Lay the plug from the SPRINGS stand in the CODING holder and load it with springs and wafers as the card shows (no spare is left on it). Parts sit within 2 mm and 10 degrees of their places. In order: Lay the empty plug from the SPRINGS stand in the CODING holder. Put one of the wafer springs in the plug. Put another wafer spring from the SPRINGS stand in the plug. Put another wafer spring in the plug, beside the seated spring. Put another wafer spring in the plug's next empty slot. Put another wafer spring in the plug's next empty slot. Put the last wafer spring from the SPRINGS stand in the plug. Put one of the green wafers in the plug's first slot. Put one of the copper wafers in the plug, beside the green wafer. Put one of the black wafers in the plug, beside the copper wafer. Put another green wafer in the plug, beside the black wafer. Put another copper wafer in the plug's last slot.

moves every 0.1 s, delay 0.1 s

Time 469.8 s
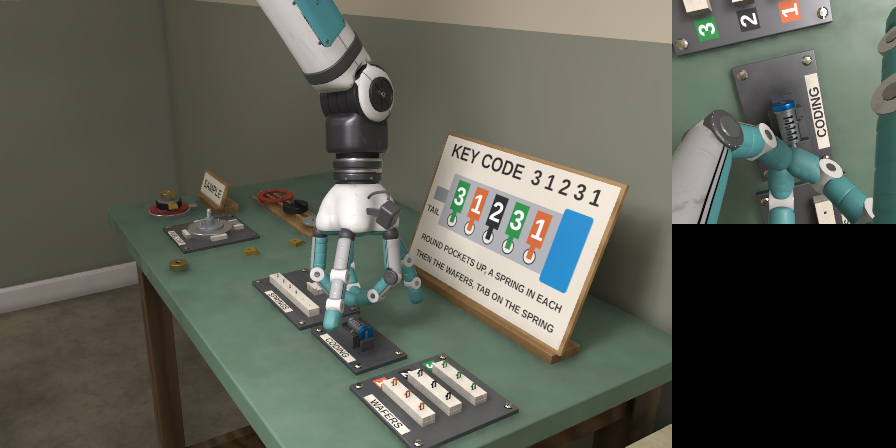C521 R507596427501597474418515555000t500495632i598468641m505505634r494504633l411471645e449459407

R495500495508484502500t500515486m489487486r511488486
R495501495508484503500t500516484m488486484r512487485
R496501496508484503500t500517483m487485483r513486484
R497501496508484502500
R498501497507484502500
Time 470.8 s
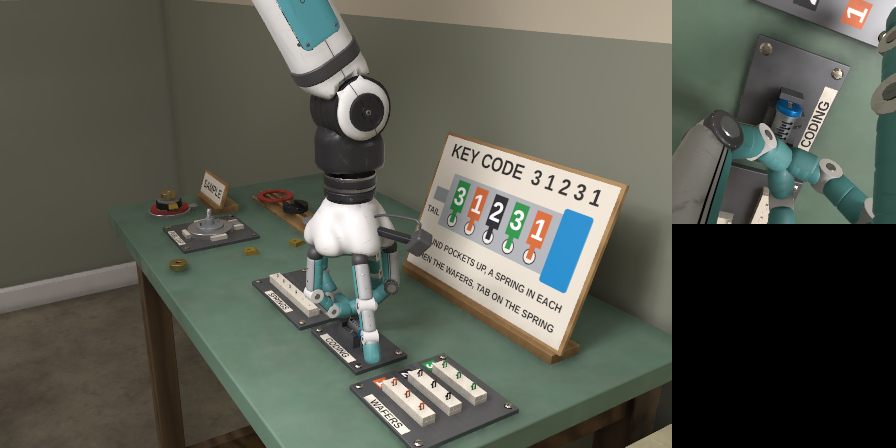C521 R504597426500600500400500508000t500495632i598468641m505505634r494504633l411471645e450452399

hold
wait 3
R499500499
R500501499
R500501499
hold
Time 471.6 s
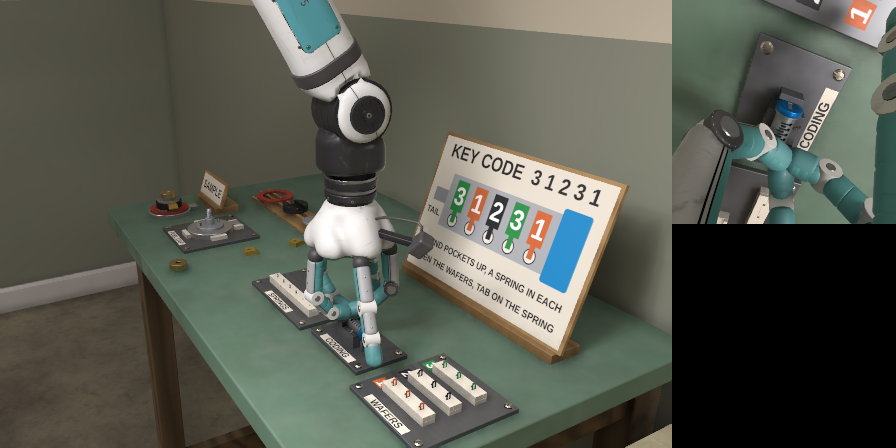C521 R504598426500600500400500506000t500495632i598468641m505505634r494504633l411471645e451453399

R500500499
R500501499
hold
R499499500
R499499500
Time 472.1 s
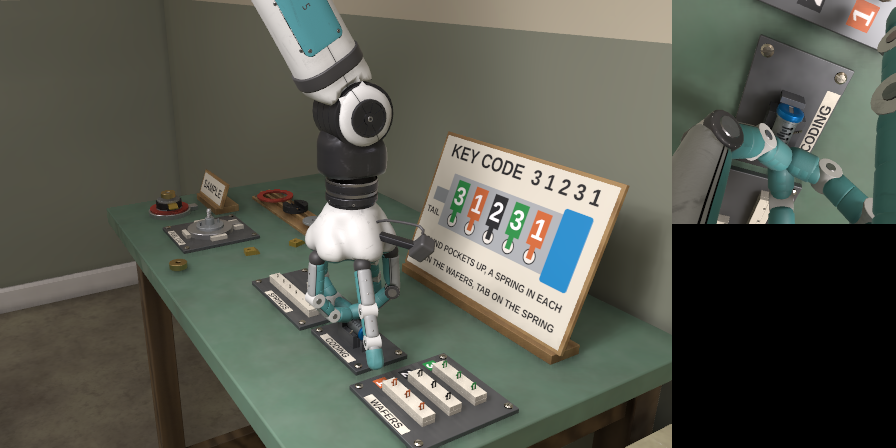C521 R504599425500600500400500506000t500495632i598468641m505505634r494504633l411471645e451453399

R500499499
R500500499
hold
hold
R499499500
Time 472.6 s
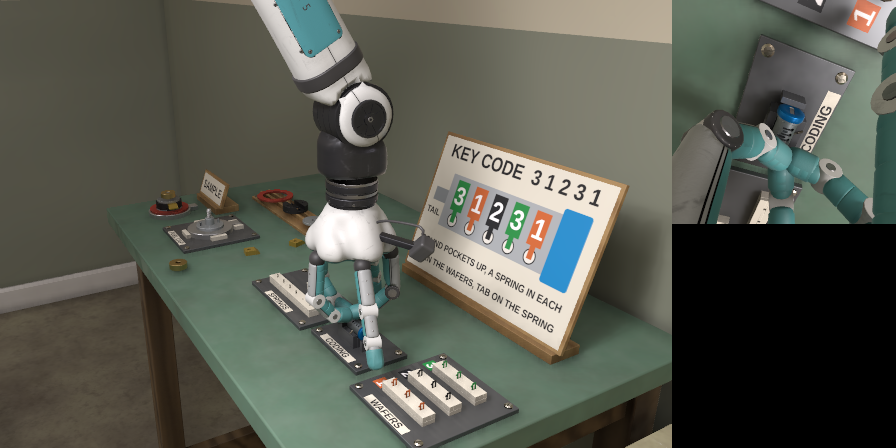C521 R504599426500600500400500506000t500495632i598468641m505505634r494504633l411471645e451454399

hold
R499499500
hold
hold
Rr513486483
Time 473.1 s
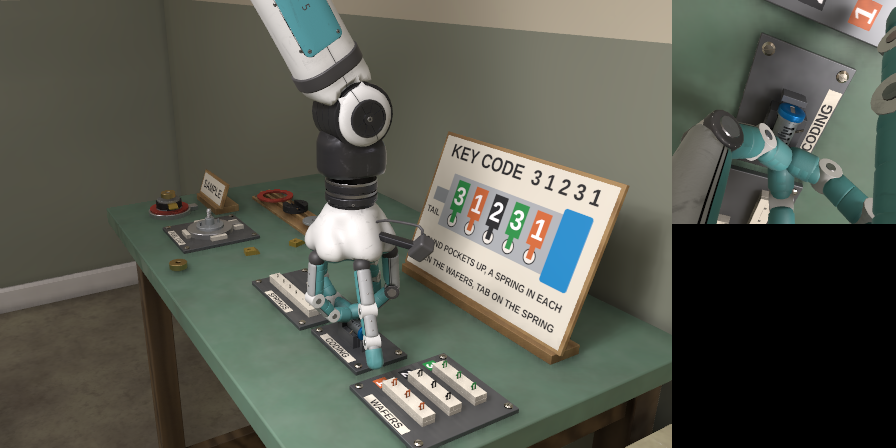C521 R504599426500600500400500506000t500495632i598468641m505505634r494504633l411471645e451454399

hold
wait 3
R499499500
hold
hold
hold
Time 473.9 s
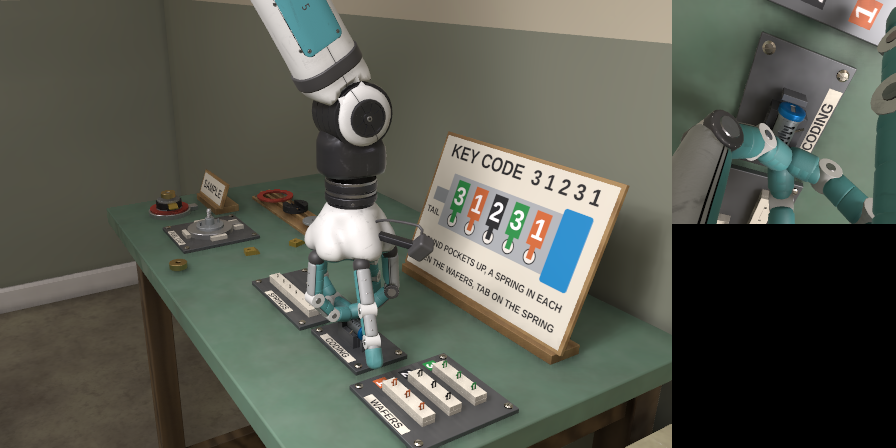C521 R504599426500600500400500506000t500495632i598468641m505505634r494504633l411471645e451453399

R500500499
hold
R501500499
hold
R500500498
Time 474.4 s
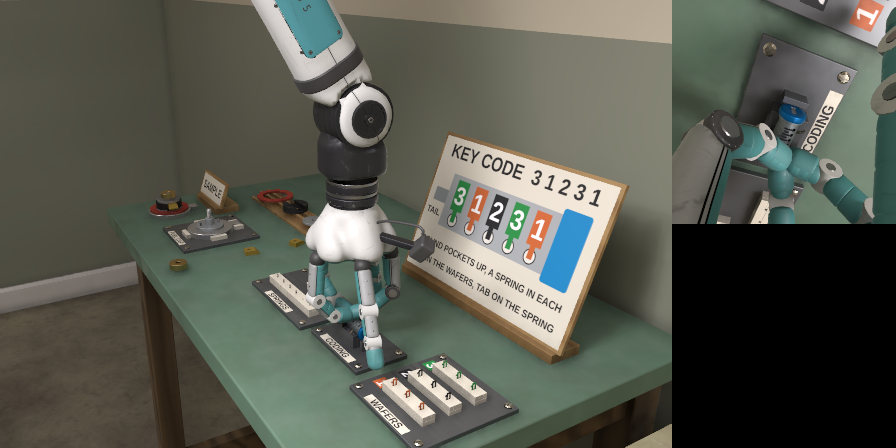C521 R504599426500600500400500506000t500495632i598468641m505505634r494504633l411471645e451454399

hold
hold
hold
Rt500509492i504498497m492492491r508493492l489497494
Rt500499500i511496492m499500499r502500499l483495489
Rt500496500i509497493m500503499r500503499l482494488
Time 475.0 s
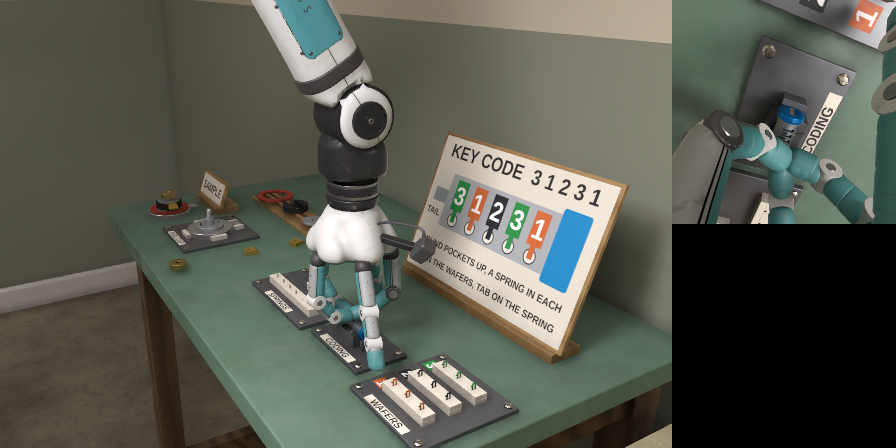C521 R504599426500600500400500506000t500495632i599468640m505505634r494504633l406469643e451454399

Rt500493500i506498495m502505498r498506499l488496491
Rt500491500i504499497m503507498r497508499l491497493
Rt500491500i504499497m503507499r497507500
hold
Ri504499496l499500499
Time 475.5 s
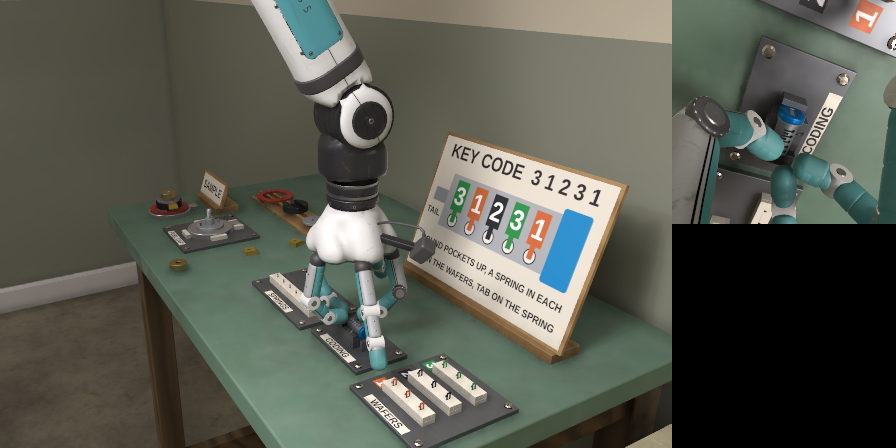C521 R504599426500600500400500506015t500484632i607465635m509512632r491512633l388464630e451454399

Ri504499496
Ri505498495
R500498500l498499498
Ri502499498
R500497499
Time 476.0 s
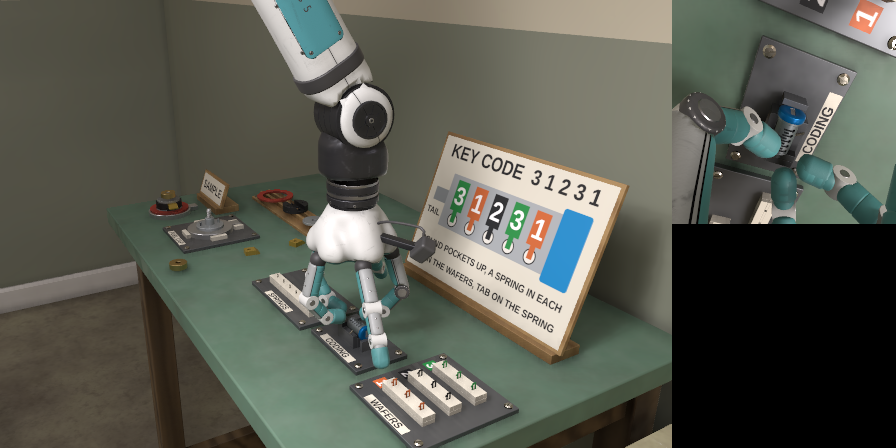C521 R505599426500600500400500506018t500482632i612463629m510514632r490514633l389464631e451454399

R499497499l499500499
R499497499
hold
hold
Rl498499498
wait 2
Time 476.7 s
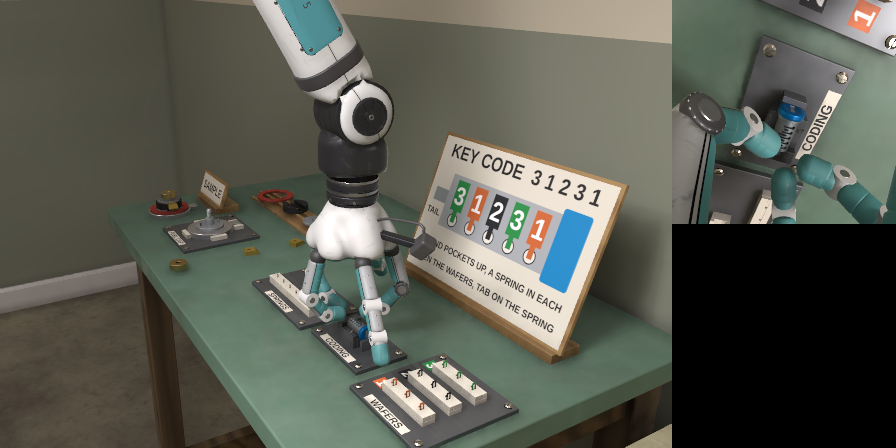C521 R504598426500600500400500506018t500482632i613463629m510514632r490514633l389464631e451453399

R499497500t500503500m498497500r502497500l499500499
R498495501t500505500m497496500r503496500
R495495505
R491496511t500501499m499498499r502498498
R485498521t500505497i496501504m497496497r504495496l501500501
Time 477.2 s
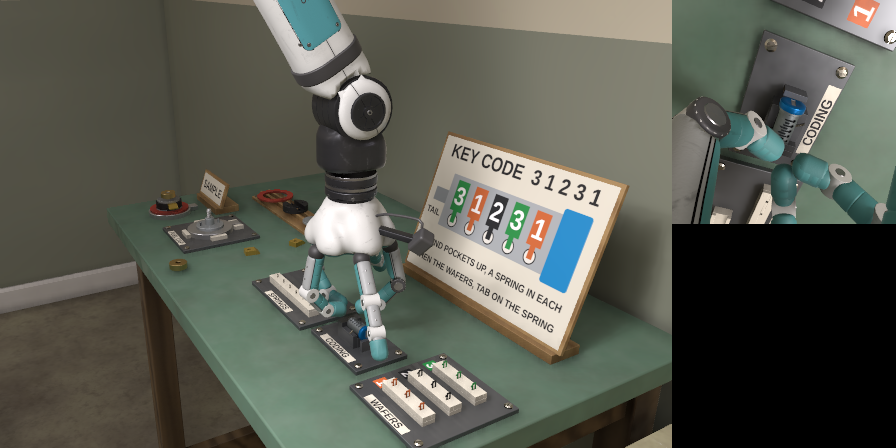C521 R504597427500600500400500506011t500486632i613463629m508511633r492511633l388464630e450452399

R479498530t500501500i501500500m500499499r501499499l499499499
R475499536t500503498i498501502m498497498r502497498l500499500
R473499538t500504497i496501503m496496497r503496497l503501503
R474501535t500499501i502499498m500501501r500502501l499500499
R479503529t500498503i504499496r500503502l498500498
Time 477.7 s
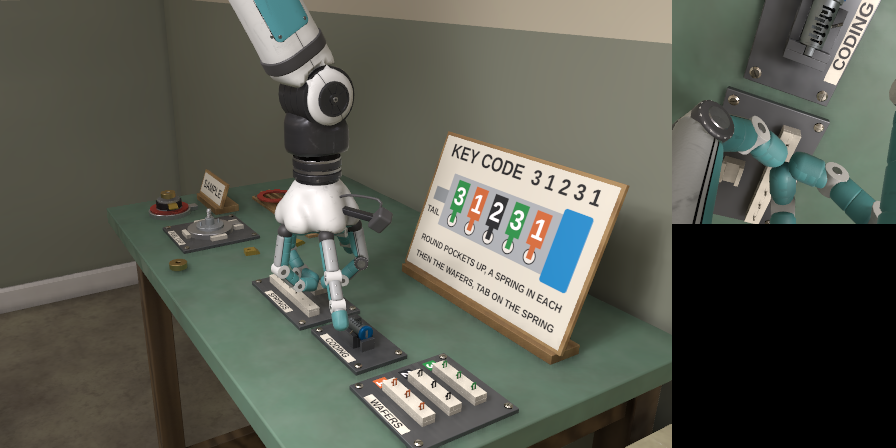C521 R493597443500600500400500506004t500490630i609465633m507508631r493507631l389464631e444451409

R486507518i507498494
R493509509i503499497
R497508503
R499505499
R500502498
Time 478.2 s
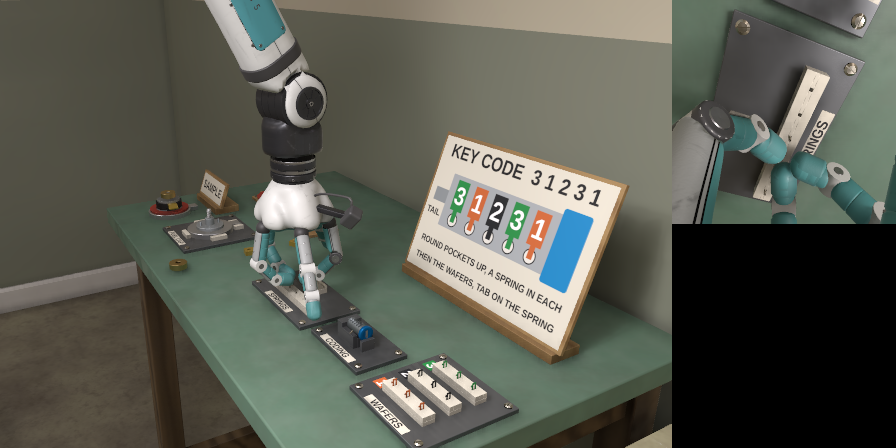C521 R486600453500600500400500506008t500488633i613463629m508510632r493509633l387464629e441454415

hold
hold
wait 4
R500499498
hold
hold
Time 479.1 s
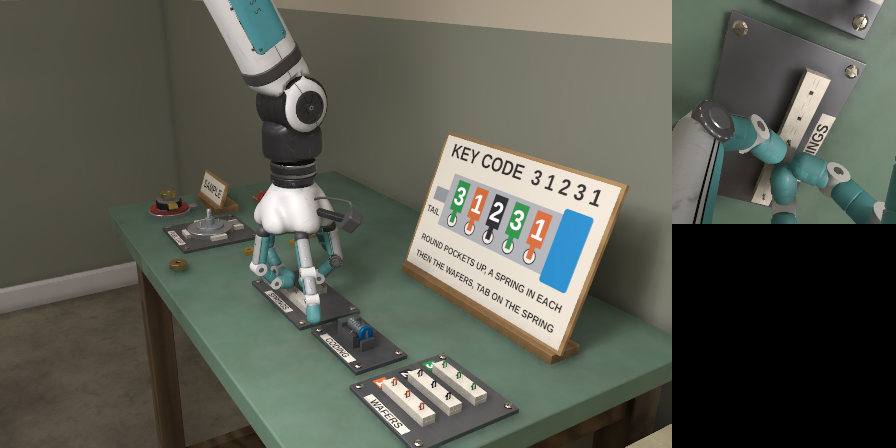C521 R486601452500600500400500506008t500488633i613463629m508510632r493510633l387464629e441455415

R500499499
hold
R500501497
R501503496
R501504496
R500503497
hold
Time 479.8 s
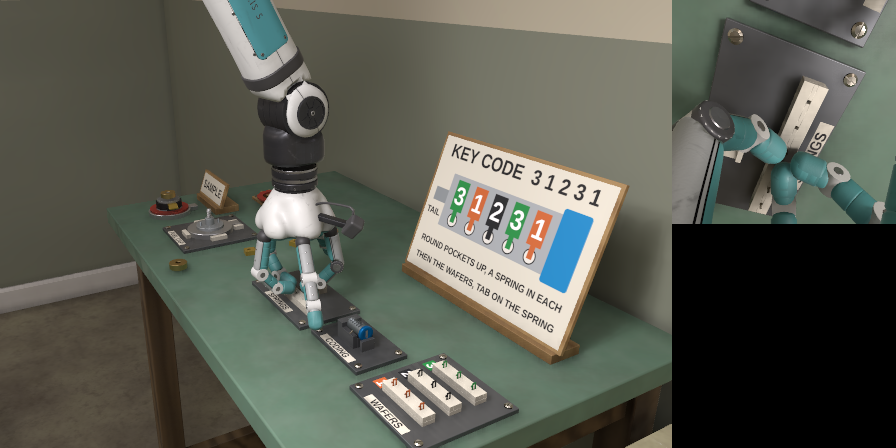C521 R486603451500600500400500506008t500488633i613463629m508510632r493510633l387464629e442456415

R499500499
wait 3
Rt500503500m498498500r502497500
Rt500505500m497497500r503496500
Rt500505500m497496500r503496500
Rt500505500m496496500r504495501
Rm495495501r504496501
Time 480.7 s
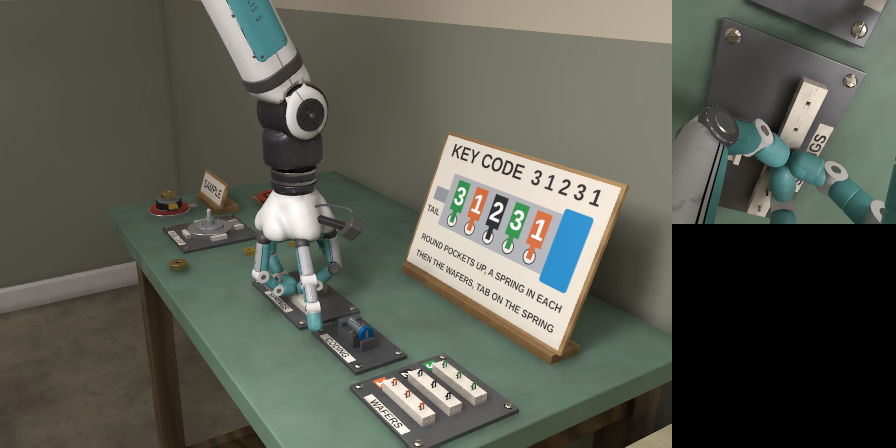C521 R486603451500600500400500506002t500493633i613463629m507507633r494507634l387464629e442456415

Rt500505496i498501502m495496496r505496495l501500501
Rt500506495i494502505m495495494r505494494l506502505
Rt500507494
R500498499i494502505m495495494r506494495l506502505
Rt500508494i494502504r506493494l505502504
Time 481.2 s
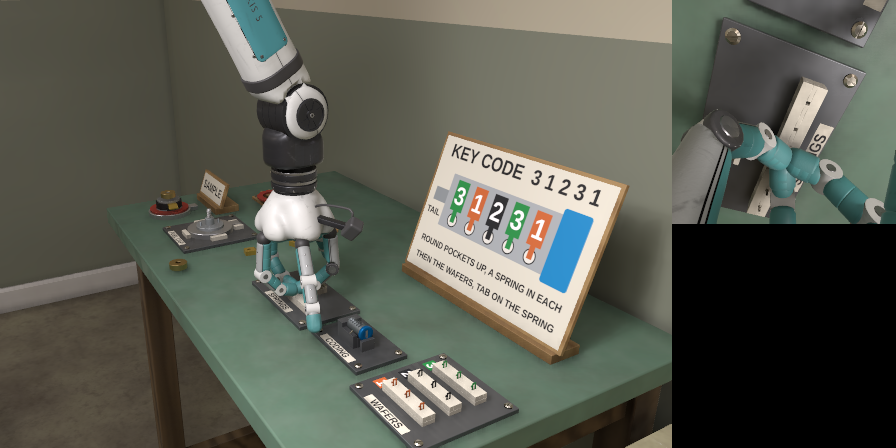C521 R486603451500600500400500506000t500495633i608465633m505505634r495505634l391465633e442456415

Ri495502504l505501504
Rt500509493i495502504m494493493r507492493l505502504
R499498499l504501503
Rt500510492i497501502m493493492r507491492l503501502
R499498499m492492491r508491491l502501501
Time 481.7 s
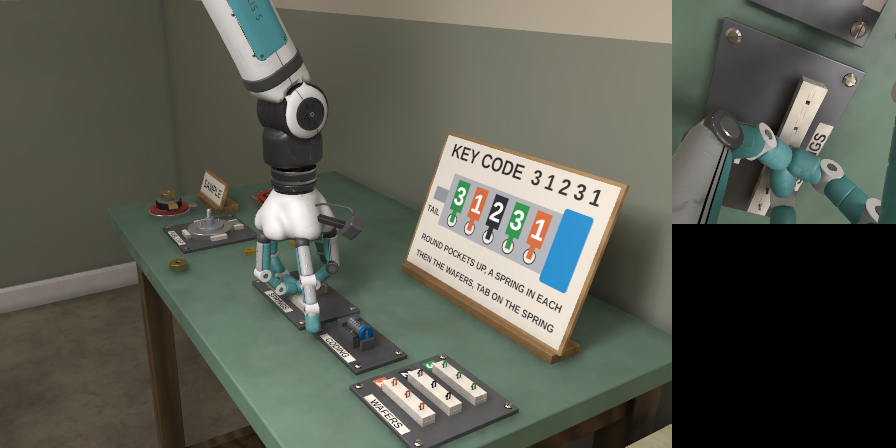C521 R486603451500600500400500506000t500495633i602467638m506505634r495505634l398467638e442456415

Rt500511491i498500501r508490491l502501501
Rt500511490i499500501r509490490
Ri499500501m491491490l501500501
Rt500512489i498501501r509489489l501500501
Rm490491489r510489489l502500501
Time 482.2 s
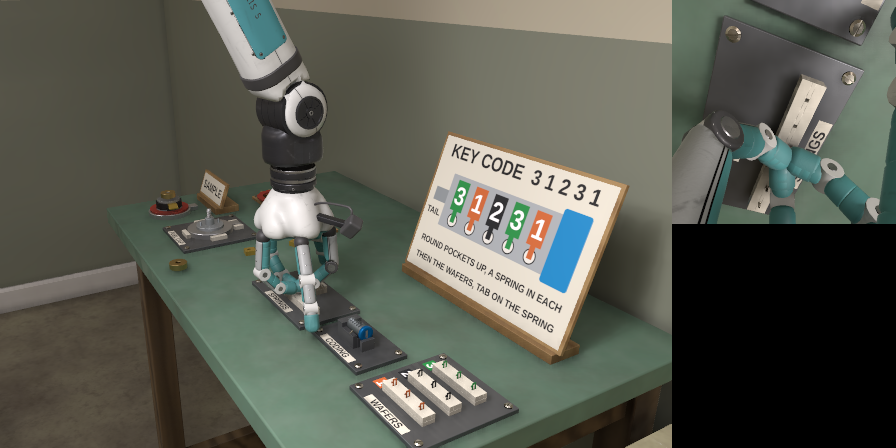C521 R486602451500600500400500506000t500495633i599468640m506505634r495505635l401468640e442456415

Ri498501501m490490489l503501501
Ri496501502m491491490r509489490l504501502
Rt500509492i494502503m492493492r508492492l506502503
Ri494502503
Ri495502503l505502503
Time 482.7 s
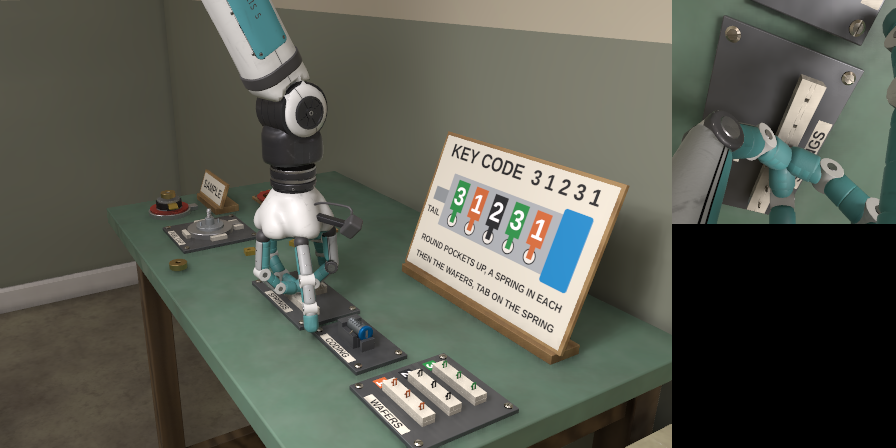C521 R486602451500600500400500506000t500495633i594469642m506505634r495505635l405469642e442456415

Rt500511490m491492490r509490490
Rt500513489m490491489r510489489
Rt500514487m489489487r511487487
Rt500515485m489488486r511486486l501500500
Rt500514487i499500500m490490488r511488487l501500501
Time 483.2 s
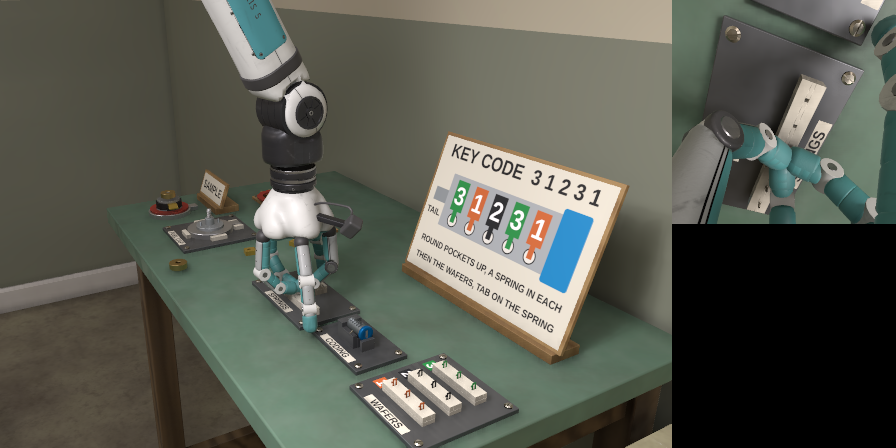C521 R486602451500600500400500506000t500495633i590471645m506505634r495505635l410471645e442456415

Rt500510491i497501501m492493491r508491491l503501501
Rt500511491i498500501m491492491r509490491l502501501
Rt500513489i500499500m490491489r510489489l501500500
Rt500514486i501500500m489489487r511487487
Rt500516484m488488485r512486485l499499499
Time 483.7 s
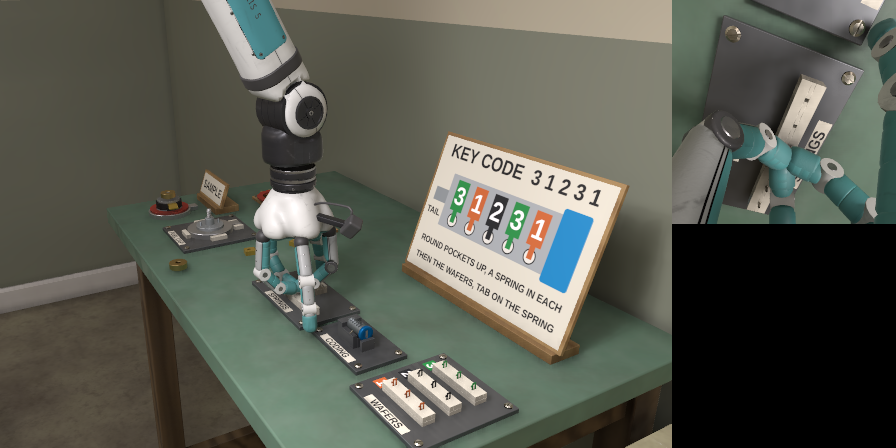C521 R486602451500600500400500506000t500495633i588471646m506505634r495505635l413472646e442456415

Rt500517482m487487483r513485483
Rt500517483i498501501m488487484r512485484l502501501
Ri497501501l504502502
Rt500518482i498500500m487486483r513484483l502501501
Rl499500500
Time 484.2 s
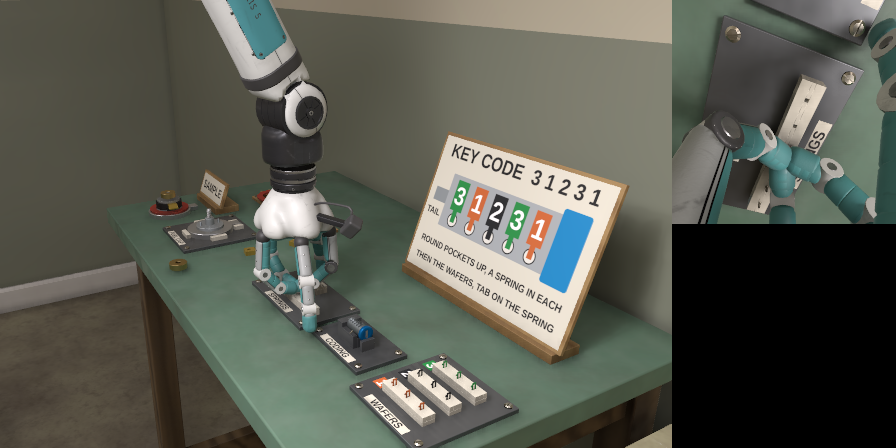C521 R486602451500600500400500506000t500495633i587472646m506504633r495505634l413472646e442456415

Ri502499499
Rl498499499
Rl499499499
hold
Ri501500500l499500500
Rl499500500
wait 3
R500498498
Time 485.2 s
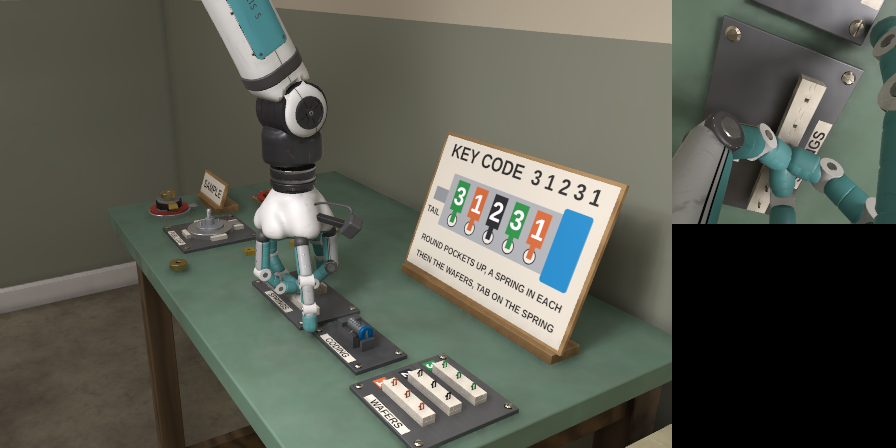C521 R486602451500600500400500506000t500495633i589471645m506504633r495505634l411471645e442456415

hold
R500497499
R499497499
R499496499
R500494499
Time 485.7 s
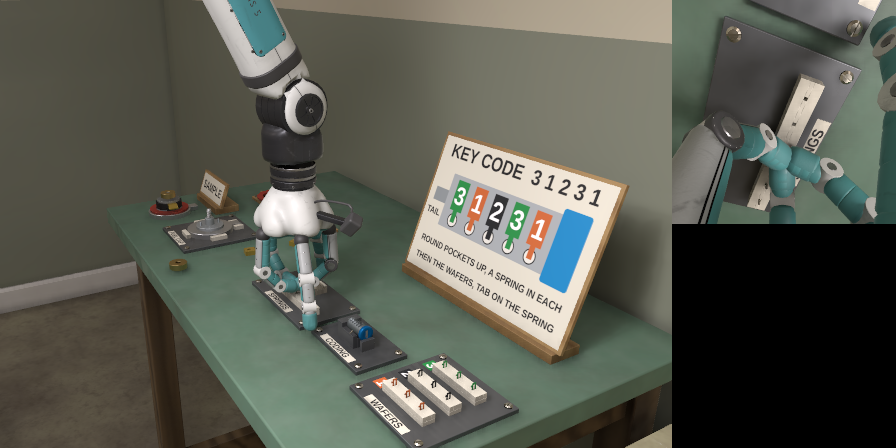C521 R486602451500600500400500506000t500495633i589471645m506504633r495505634l411471645e441455415

R500492499
R502490496500502499500
R505488493499504499500t500515485i496501502m489489486r511487486l505502502
R511489488497506499500t500511489i493502503m491493490r509490490l507502503
R516493482496509499500t500507493i493502503m493496493r506494493l507502503
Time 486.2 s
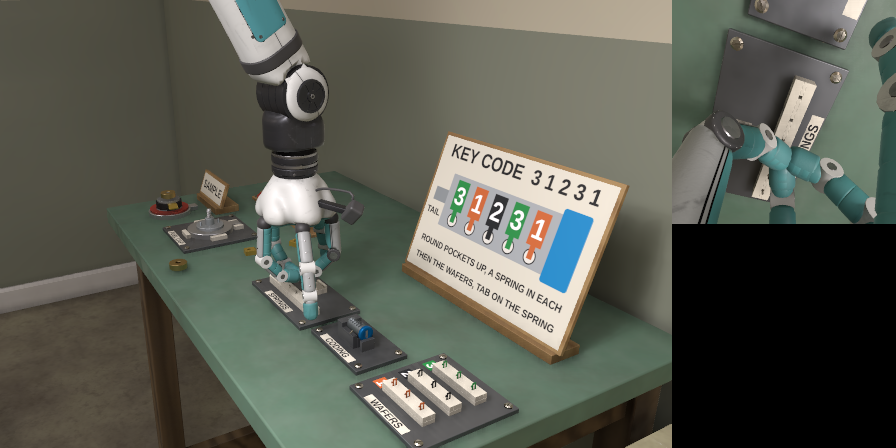C521 R488597450501600499401501510000t500495633i587472646m506504633r495505634l413472646e441452413

R519495479495511499500t500502497i494502502m496499497r504498497l507502503
R519497478494513498500t500500498i501500499m497500498r503499498l499500499
R518499479493515498500i509497496m497500498r503499498l490497496
R519499479492516498500i514495493l485495493
R519499479492516497500i514495493l486495493
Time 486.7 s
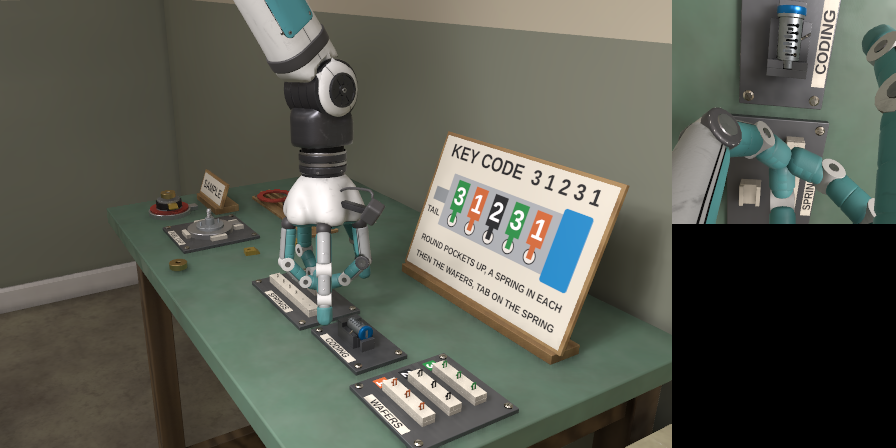C521 R498596439502599487406506533000t500494632i587472646m507506633r494505635l413472646e444453410

R518499479492516497500i510497494m497499498l490497494
R516499482493515497500i507498496r503499498l493498496
R513499486493514498500
R509500489494512498500i503499498l497499498
R507499492495510498500
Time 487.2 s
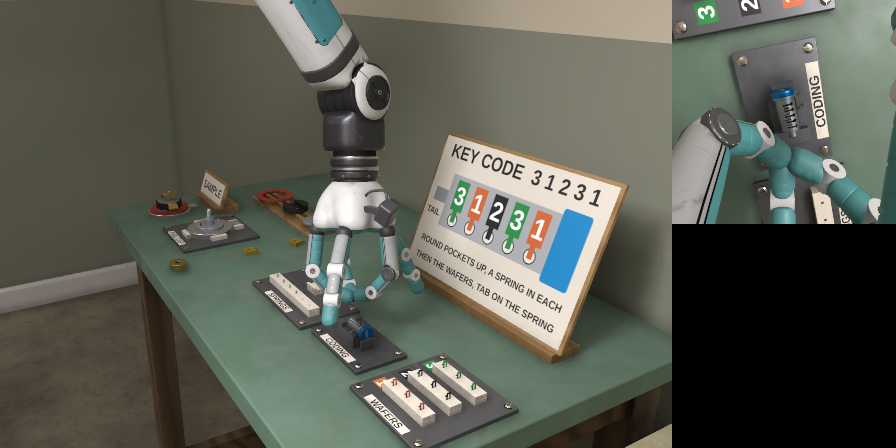C521 R506595429500596474419516557000t500494632i600467639m507506633r494506634l400467639e448459408

R504499494496507499500
R503499496498504499500t500502499
R501500498499502500500m498499498
R500499499500501500500
R499499499
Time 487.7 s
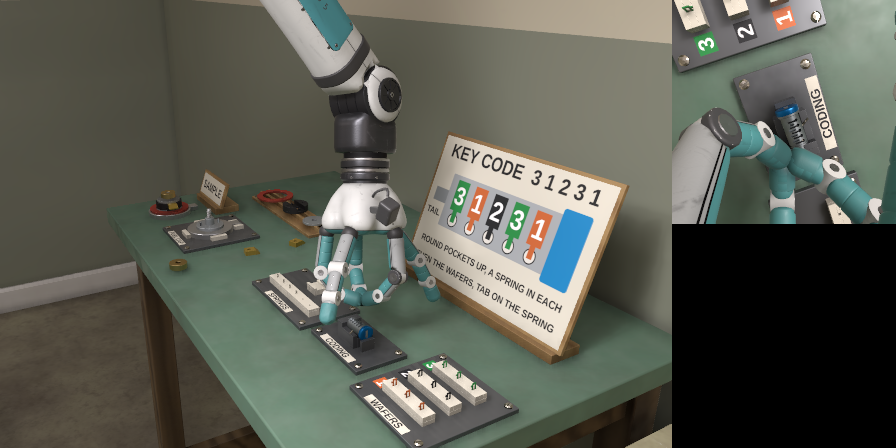C521 R508595427499595469425520563000t500494632i601467638m507506633r494506634l399467638e449462408

Rr502499498
hold
hold
R499497500501497500500t500501499i501500499m498500498l499500499
R497495502503494501500t500498500i506498496m499502499r500502499l494498496
R492495507505490502500t500494500i509497494m501504499r498505498l491497493
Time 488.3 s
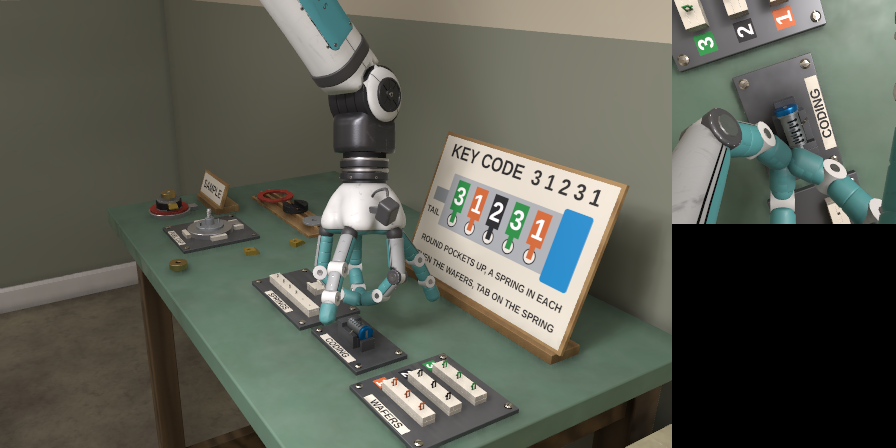C521 R508595427500595470424519562000t500494632i601467638m507506633r494506634l399467638e449461408

R486497513507485502500t500493501i509497493m502505500r497506499l491497493
R478498523509482502500i506498494m501504500l493498494
R472498531510480503500t500498500m500502500r499502500
R467499535510479503500
R467501535510479503500t500501500r501499500
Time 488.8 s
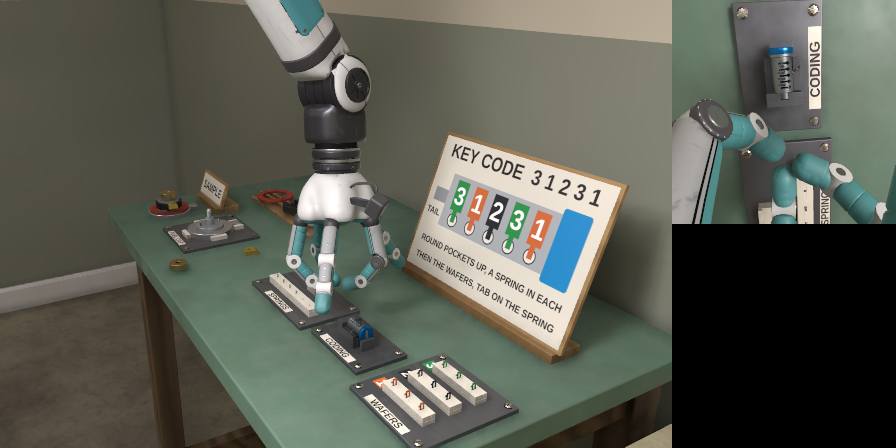C521 R499594438502599483409509540012t500487633i611464630m508511632r491512633l388464630e444454410

R472505530509481503500i500500501m499499500
R478510522508484503500
R488513512506488502500i500500501r501499500
R496512503504492501500
R500509499r501499500
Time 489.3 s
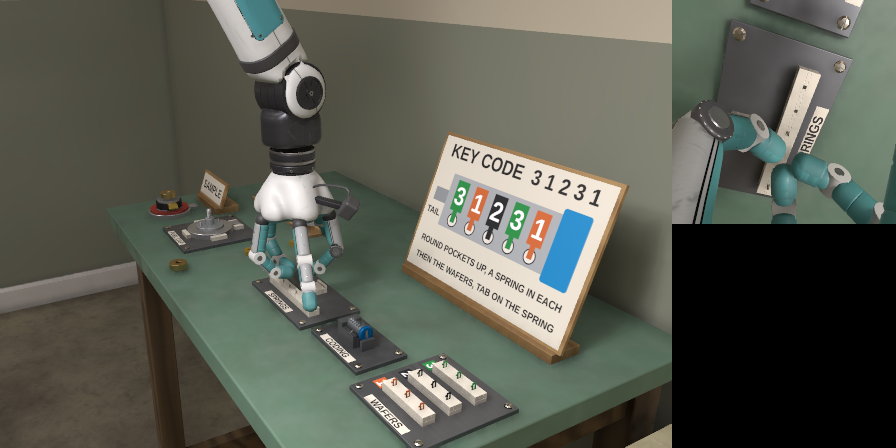C521 R486598453501600498400501510009t500488633i613463629m508510632r492511633l387464629e440453415

R500505498501499501500i501500499
R500502498
hold
Ri502499498
hold
hold
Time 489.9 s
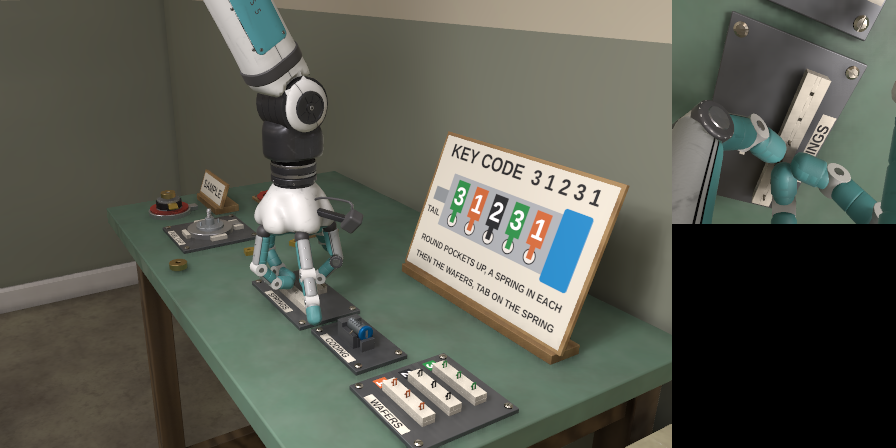C521 R486601453500600500400500506009t500488633i611464631m508510632r493510633l387463629e441455415

R500501497i501500499
R500503495
R500504495
R500503497
hold
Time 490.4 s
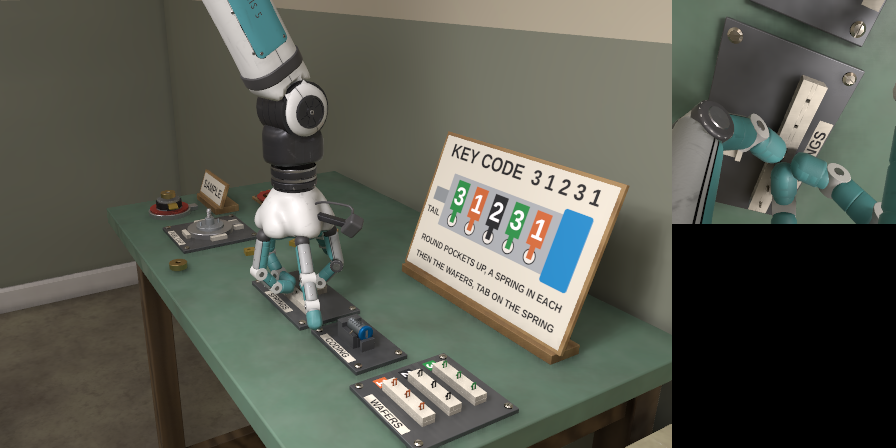C521 R486603451500600500400500506009t500488633i612464630m508510632r493510633l387463629e442456415

R500500499i502499498
hold
hold
hold
Rt500504500m498498501r502497500
Rt500505500m497496501r503496500
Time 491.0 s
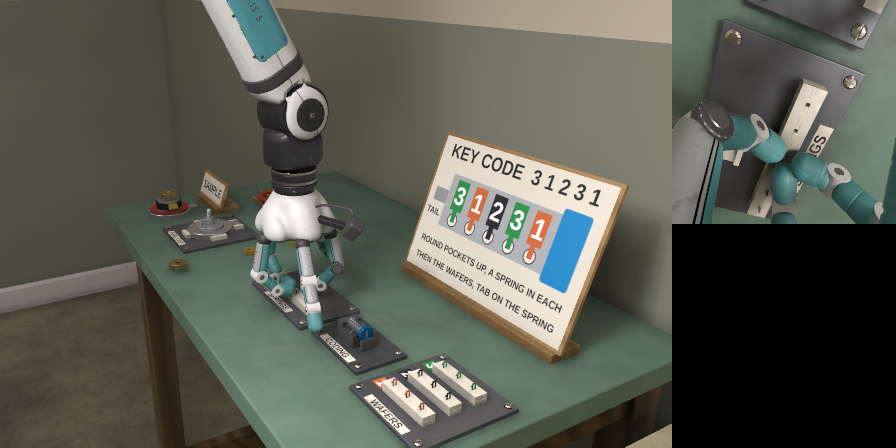C521 R486603451500600500400500506009t500488633i613463629m508510632r493510633l387463629e442456415

Rt500505500m497496500r504495499
Rt500505500m496495500r505494501
Rt500502499i499500500m497498498r503498498
Rt500508493i497501502m493493493r507493492l503501502
Rt500514487i495502504m489488487r510489487l505502505
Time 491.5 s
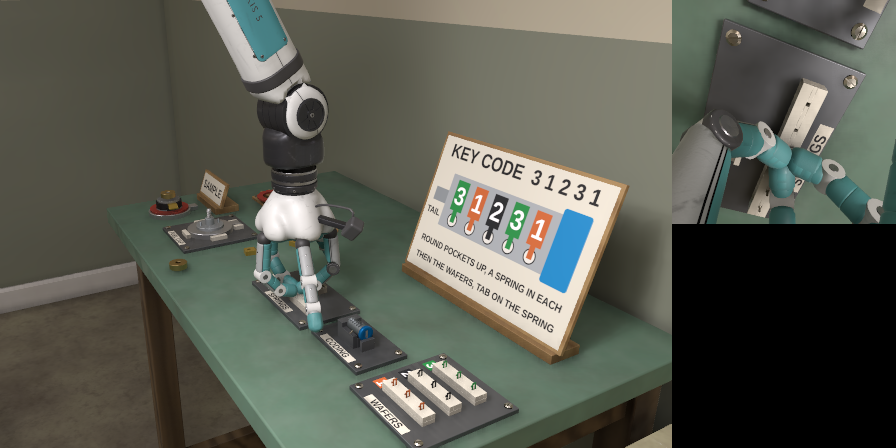C521 R486603451500600500400500506000t500494633i613463629m506506635r495504635l387463629e442456415

Rt500518483i495502505m488485483r512486484l506502505
R500498499i495502504l506502505
Ri496501503l507502506
R499498499i496501503l505501504
Ri496501503
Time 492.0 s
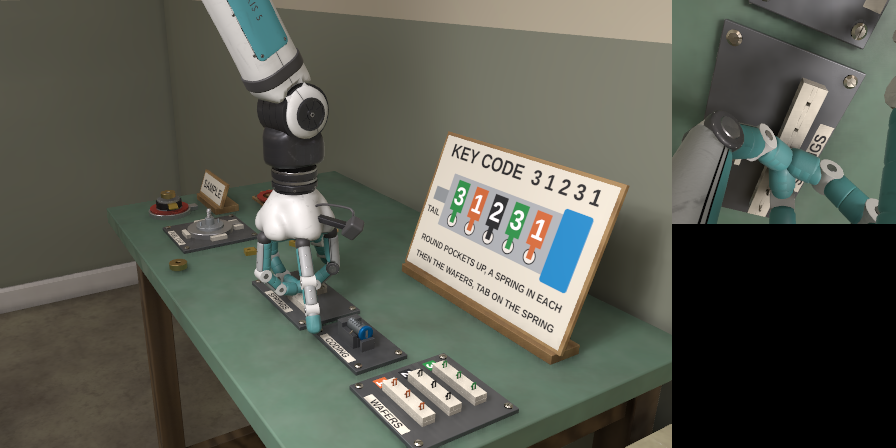C521 R486603451500600500400500506000t500495633i603467638m506505633r495504633l397467638e442456415

R499498499
Ri499501501l502501501
hold
hold
Rl503501502
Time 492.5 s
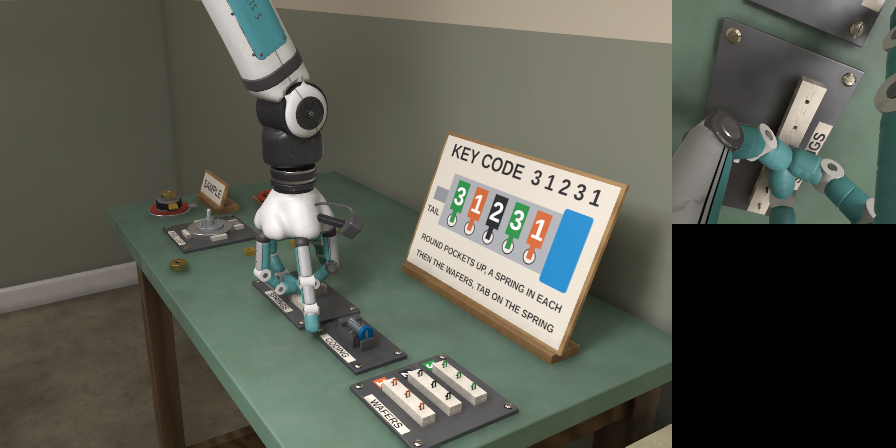C521 R486603451500600500400500506000t500495632i600468640m506505633r495504633l401468640e442456415

Rl505501503
hold
Rl502501501
Rl501501501
R499499499l501501501
hold
